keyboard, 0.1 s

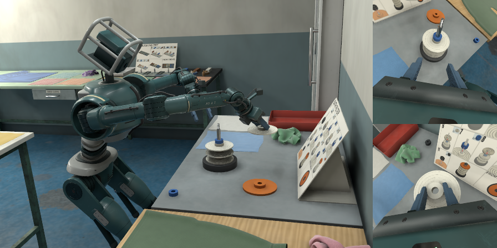R 274 521 1524, 58 71 40, 56 1 -83, 39. L 43 530 1710, 29 70 -65, -91 0 -40, 62. Base. Camera 712, -2 31 95, 100 6 0

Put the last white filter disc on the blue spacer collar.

R> a8 r11 w3 x4
